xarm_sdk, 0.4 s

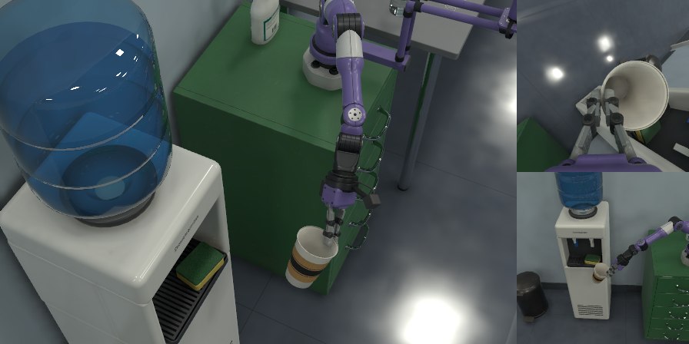R 519 220 160, 63 13 -77, 72 -47 51, 4. Camera 1262 459 1432, -52 -29 -80, -45 89 -2
arm.set_servo_cartesian([518.8, 219.9, 160.0, 146.1, -22.7, 71.7])
arm.set_gripper_position(38)

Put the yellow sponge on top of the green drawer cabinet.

arm.set_servo_cartesian([434.1, 190.1, 189.4, 157.5, -11.8, 89.9])
arm.set_gripper_position(0)
